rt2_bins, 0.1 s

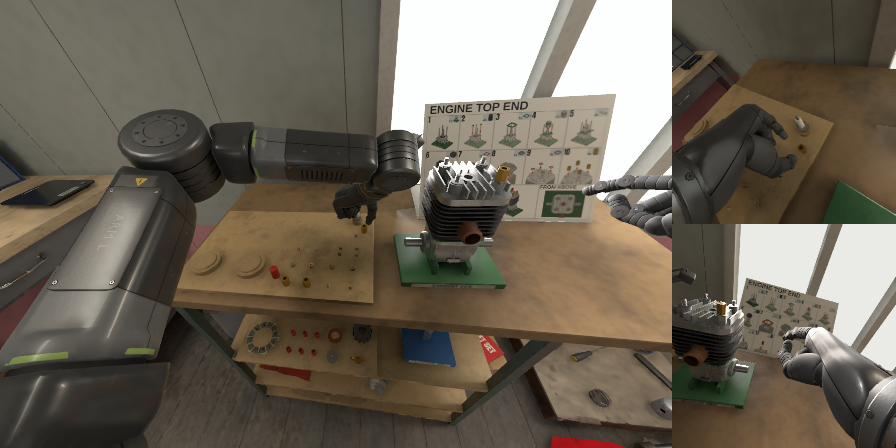R 528 -193 179, 29 49 -82, 92 9 38, 0, tips 33 78 94, 29 110 121, 5 40 64, -10 38 59, -22 37 55. L 574 185 74, 20 -5 -98, -29 -96 -1, 16, tips 15 -25 124, 15 -68 125, 6 -43 74, -10 -40 66, -21 -40 59. Base. Head 25 30. Camera 167 37 412, 68 37 -63, 41 -91 -8

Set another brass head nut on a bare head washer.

0 128 128 128 128 128 128 255 128 128 128 128 128 128 128 128 128 128 128 128 128 128 128 128 128 128 128 128 128 214 128 128 128 128 128 128 128 128 128 128 128 128 128 128 128 128 128 128 128 128
